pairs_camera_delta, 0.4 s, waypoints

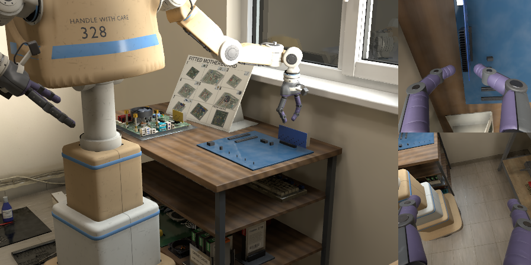R -294 -49 1100, 66 50 57, 42 38 -82, 126, tips 0 -74 146, 0 74 147. L 342 -54 1958, 1 93 35, -84 20 -51, 27, tips 0 22 146, 0 -21 146. Base. Camera 651, -1 -95 -30

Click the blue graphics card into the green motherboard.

R: position x=+0 y=+0 z=+0 rotation rx=-0.1 ry=+0.0 rz=-0.1 | L: position x=+12 y=+14 z=-7 rotation rx=-3.1 ry=-2.1 rz=-0.9 grip=-1 thumb thumb_x=+0 thumb_y=+0 thumb_z=+0 index index_x=+0 index_y=+0 index_z=+0 | base forward=+0 left=+0 turn_left=+0.0
